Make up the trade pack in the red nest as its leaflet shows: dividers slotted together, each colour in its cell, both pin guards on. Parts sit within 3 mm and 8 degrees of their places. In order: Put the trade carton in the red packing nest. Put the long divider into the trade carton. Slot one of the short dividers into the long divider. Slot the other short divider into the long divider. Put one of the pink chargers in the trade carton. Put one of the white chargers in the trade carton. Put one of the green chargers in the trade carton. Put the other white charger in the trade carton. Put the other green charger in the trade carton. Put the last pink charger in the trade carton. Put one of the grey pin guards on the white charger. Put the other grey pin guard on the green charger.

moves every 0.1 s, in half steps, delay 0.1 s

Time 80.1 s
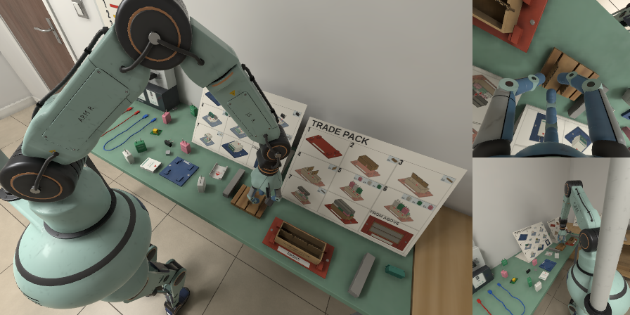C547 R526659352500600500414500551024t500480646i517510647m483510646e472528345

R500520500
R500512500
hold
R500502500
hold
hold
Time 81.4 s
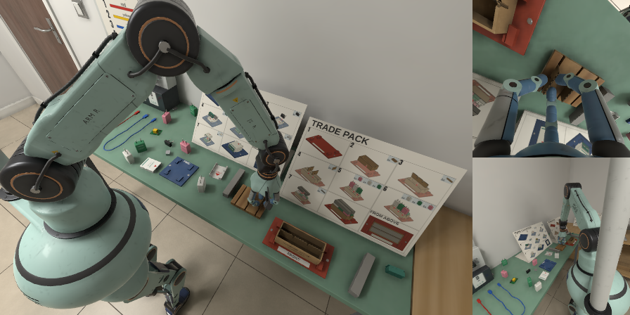C547 R526662352500600500414500551012t500486646i513507647m488508646e473530345

Rt500504500i495497500m504497500
Rt500504500i495497500m504497500
Rt500499500i495497500m504497500
Rt500499500i500500499m505497500
Rt500504498i496497497m503498498
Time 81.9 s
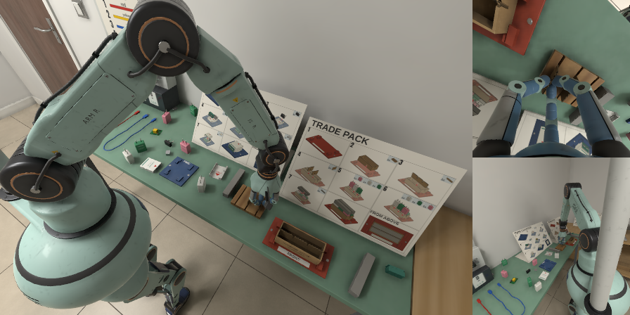C547 R526662352500600500414500551003t500488647i507504648m492505647e473530345

Rt500509496i491495494m508495494
Rt500512494i486492491m512493491
Rt500512494i486492491m513492491
hold
hold
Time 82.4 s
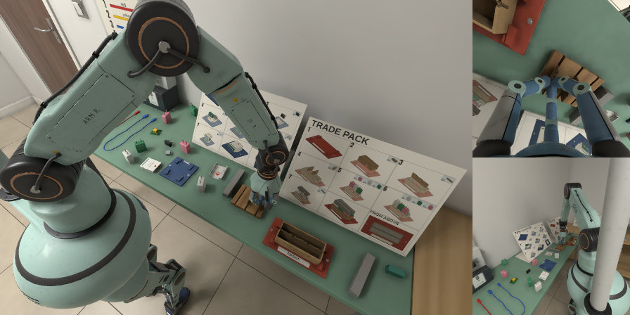C547 R526662352500600500414500551000t500490646i506504646m494504646e473530345

R500486500
R500470500
R501452496
R506438491
R525436471498500498500
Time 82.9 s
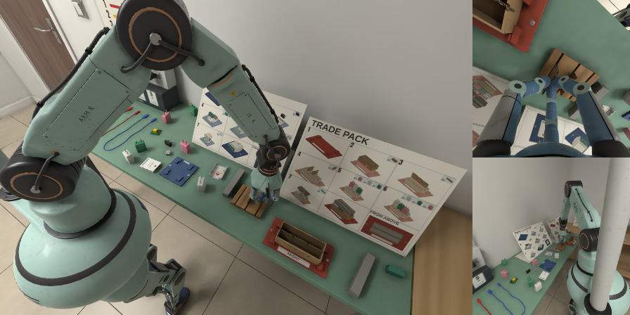C547 R526654352500600500414500551000t500490646i505504646m494504646e468525344

R545442450
R559462435497502497500
R565480428497502495500
R565494426497500495500
R567500424497500495500
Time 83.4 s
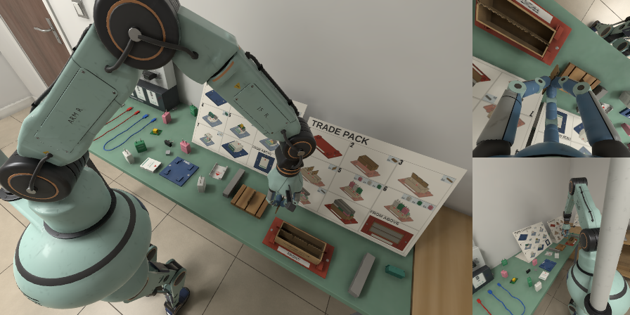C547 R540643336503600498414504552000t500490646i505504646m494504646e471526335

R565506424497500495500
R563514428497500495500
R549524443497500495500
R530530466497500495500
R514528484
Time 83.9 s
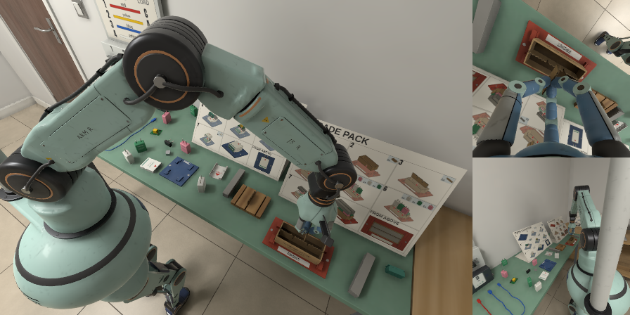C547 R556647318507600496415508551000t500490646i505504646m494504646e480537327

R503522497
R500512500
R500506500
hold
R500502500
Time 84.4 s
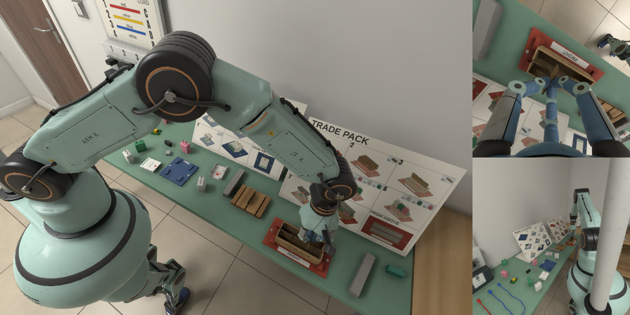C547 R557651316508600495415509551000t500490646i505504646m494504646e481538327

hold
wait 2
R500502500502498502500
R500506498503498505500
R500510498503498505500
R500514498
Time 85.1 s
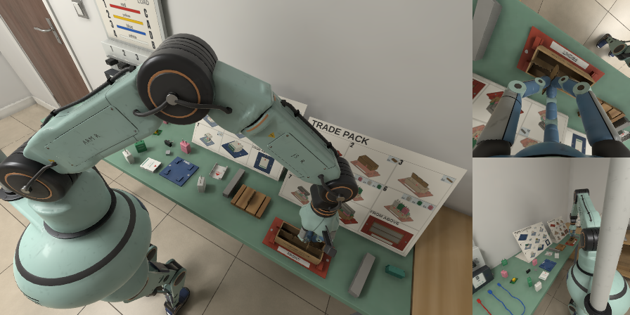C547 R557652316506600496414507551000t500490646i505504646m494504646e482540326

R500518500
R500520500
R500518500
R500514500
R500510500
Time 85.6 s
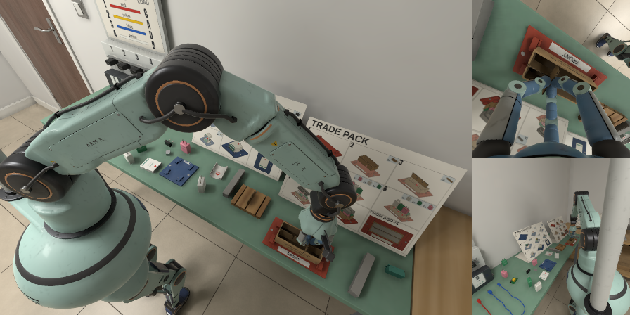C547 R557657316505600497414506550000t500490646i505504646m494504646e484543326

R500506500
hold
R500502500
hold
hold
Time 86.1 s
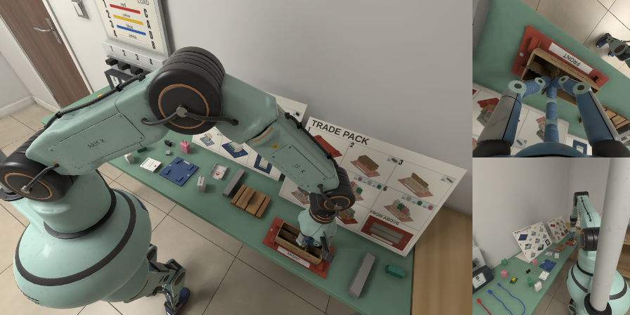C547 R557658316505600497414506550000t500490646i505504646m494504646e484543326

hold
Rt500505497i493496496m506496496
Rt500499500i499500500m501500500
Rt500498500i502501500m498501500
Rt500496500i504502500m497502500
Rt500494500i507504500m493504500
Rt500494500
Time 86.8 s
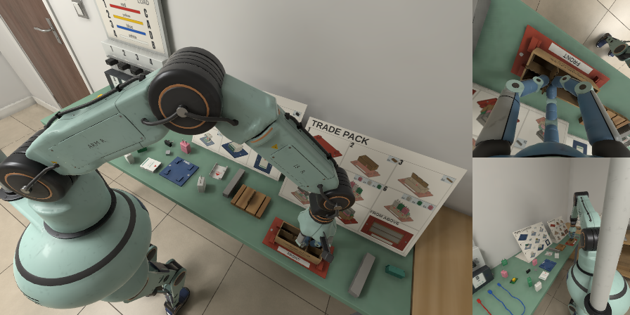C547 R557658316505600497414506550009t500485646i509506646m490506646e484543326

Rt500498500i505502500
Ri503501500
hold
Rm499500500
R500500500502500502500
hold
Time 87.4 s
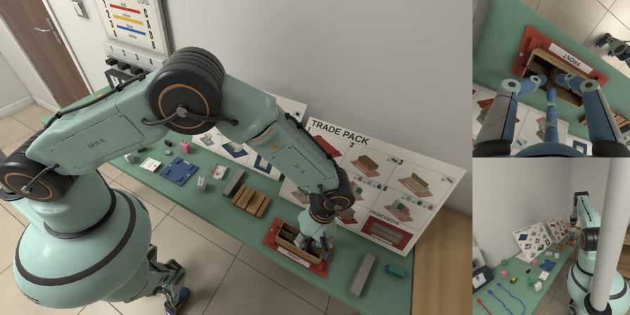C547 R557658316505600497414505550017t500483646i514509646m485508647e484544326

R500500500500500500500
R500492500t500497500i503501500m497502500
R500480500
R492468507m498501500
R482458519
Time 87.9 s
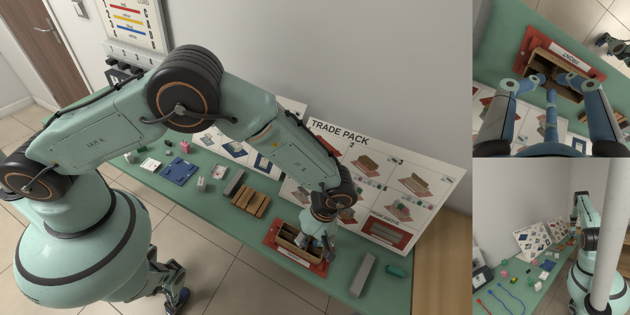C547 R556654317505600497414505550023t500480646i517510646m483510647e483541326

R463462539
R442474559502500502500
R429486573501500504500
R429496575501500504500
R429500575
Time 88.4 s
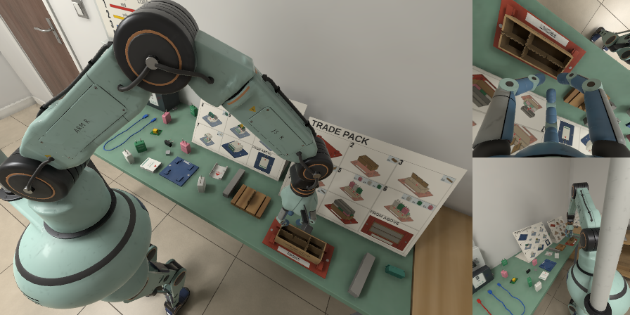C547 R541648333503600498414504550023t500480646i517510646m483510647e473528335

R429500575503500505500
R429500575
R429504573501500504500
R435508566501500504500
R450512553503500503500
